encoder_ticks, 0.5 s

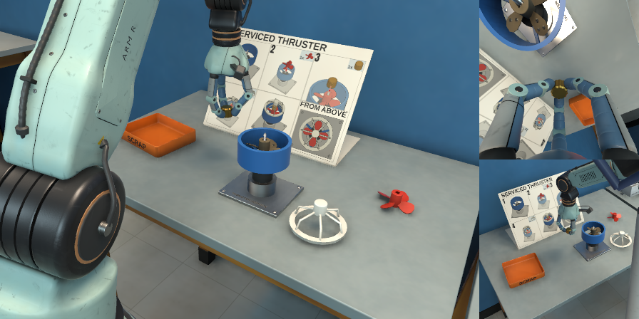R joints -36 19 94 -8 58 -91, 401 289 161, 1 0 -100, -65 76 -1, 19, tips 0 -17 146, 15 9 146, -16 9 146. Torso joints 188. Base. Camera -88 -391 521, 53 68 -51, 80 -60 2
1638,2269,3118,1956,2704,1013,19,0,-17,146,15,9,146,-16,9,146,188,0,0,2048

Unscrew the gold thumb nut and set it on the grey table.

1637,2378,3149,1950,2562,1363,4,0,-5,140,0,-1,138,0,0,138,188,0,0,2048
